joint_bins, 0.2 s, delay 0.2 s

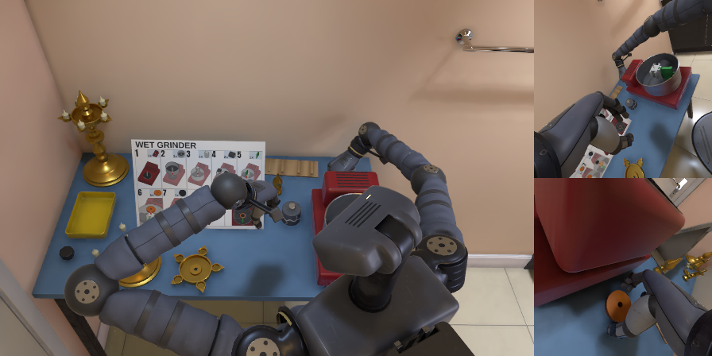R joints 71 42 -83 39 122 -84 -106, 589 -362 15, 0 0 -100, -11 99 0, 73, tips 15 3 125, 24 91 125, 6 90 125, -10 41 66, -21 39 59. L joints 114 49 -79 128 106 -67 26, 365 59 352, 0 -3 -100, -50 87 -2, 28, tips 15 -25 124, 24 -68 126, 6 -68 125, -10 -40 66, -22 -39 59. Torso joints 628. Base. Camera -231 388 1254, 58 -32 -75, -46 -89 3

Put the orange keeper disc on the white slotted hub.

128 127 128 127 128 128 127 155 128 135 128 128 120 128 128 120 128 128 128 128 128 128 128 128 128 128 128 128 128 128 75 128 128 128 128 128 128 128 128 128 128 128 128 128 128 128 128 128 128 128
